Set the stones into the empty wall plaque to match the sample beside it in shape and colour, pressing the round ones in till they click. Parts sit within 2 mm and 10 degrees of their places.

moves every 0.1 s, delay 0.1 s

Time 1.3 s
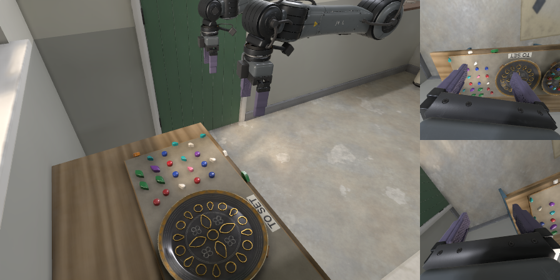C539 R497601497500600500519500402094e574535540 L523587398500600500519500402094e609540429

B488513430
B488514427
B487514424
B487515421
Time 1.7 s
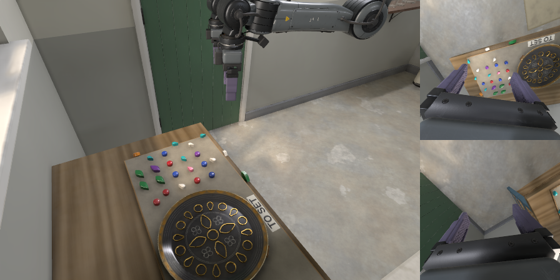C539 R506601521500600500497500400094e590535546 L509587419500600500497500400094e600540430

B487515419
B486516418
B486516417
B486516416
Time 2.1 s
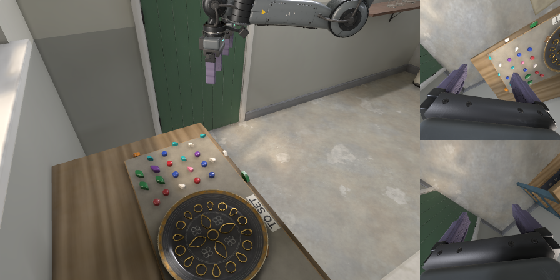C539 R519601543500600500475500403094e609535549 L500587443500600500475500403094e590540434

B487516417
B487516418
B487515419
B487514421
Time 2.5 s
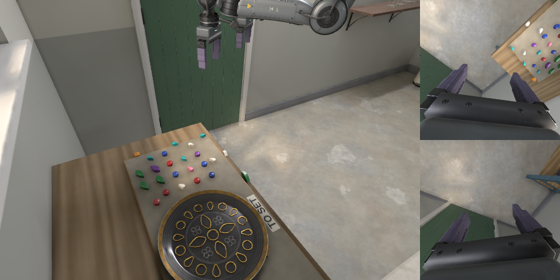C539 R543601566500600500449500414094e628535547 L496587475500600500449500414094e581540441

B487514424
B487514427
B488513431
B489512435
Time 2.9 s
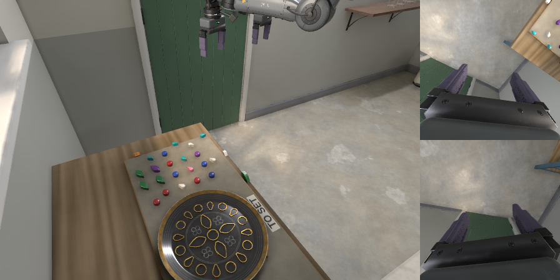C539 R566601579500600500431500428094e646535541 L500587501500600500430500428094e575540449

B490512439
B491511444
B491509449
B492508455
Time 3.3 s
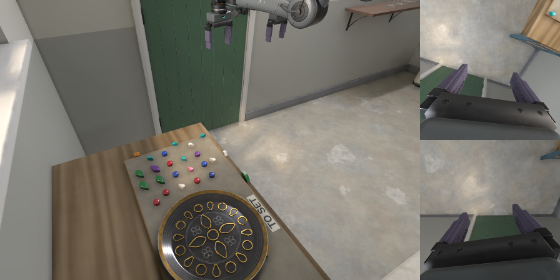C539 R586601585500600500419500442094e658535533 L507587521500600500419500442094e571540456

B493507461
B495506467
B496505474
B497504480
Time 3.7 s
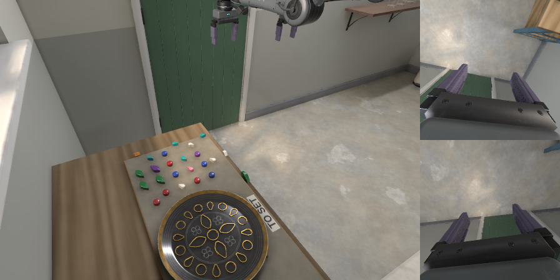C539 R600601588500600500413500452094e665535527 L514587533500600500412500452094e570540461

B497502487
B498501494
hold
hold
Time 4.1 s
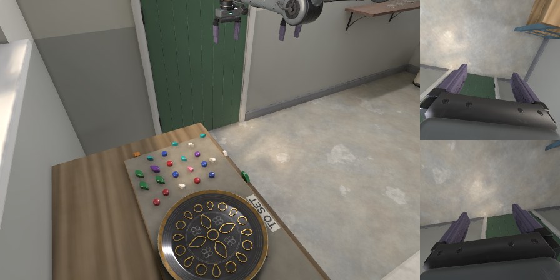C539 R604601588500600500411500455094e668535525 L516587536500600500411500455094e569540463

hold
hold
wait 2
L499500500
L497499501500501502500
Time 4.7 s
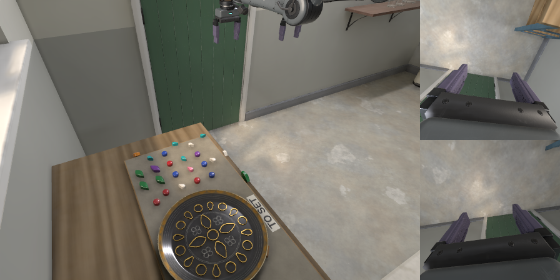C539 R603601588500600500411500454094e668535525 L516587536500600500411500455094e569540463

L492497503501503504500
L487496505501504506500
L483495508502506508500
L478493510502508511500
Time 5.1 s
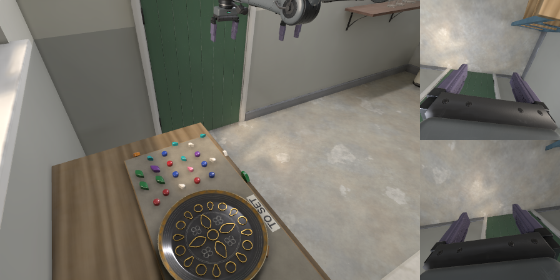C539 R604601588500600500411500454094e668535525 L512586537493600501409494459094e567539462

L475490511502509513500
L472488513503511515500
L470487515503514516500
L470486516502515518500
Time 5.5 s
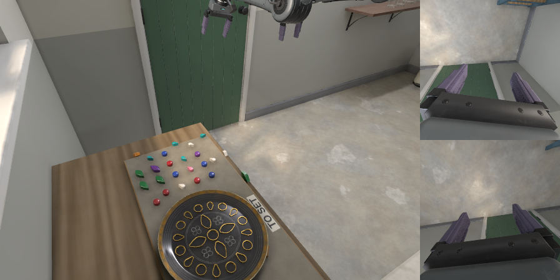C539 R603601588500600500411500454094e668535525 L500582543473596507407476473094e559538460

L470484517502517519500
L470484517501519519500
L472485518501521519500
L474486517500523520500
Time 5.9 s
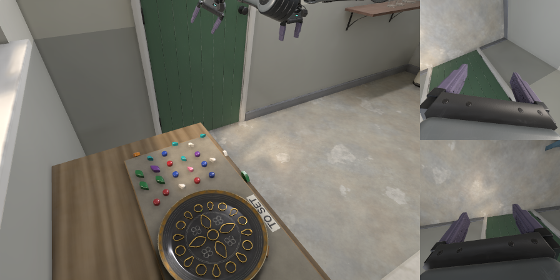C539 R604601588500600500411500454094e668535525 L487575550451585519413450497094e547533455

L477489513498525520500e467481482
L480493510497526518500e466478480
L483498505495526517500e467475479
L485504498493527516500e469472478
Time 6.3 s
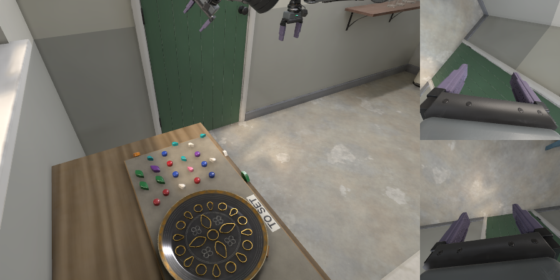C539 R603601588500600500411500454094e668535525 L477571556439570538436428529094e533525448

L486509489491528513500e470469476
L486515478489528511500e471467474
L486521467488527509500e473464473
L486525454486526506500e476461473
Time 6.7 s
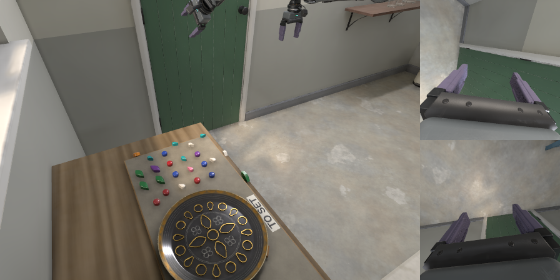C539 R603601588500600500411500454094e668535525 L471576549445565552470426560094e520512438

L484526441483524504500e479458472
L482526427482521501500e482457472
L481524414482519498500e486456471
L482519402481516495500e490455471
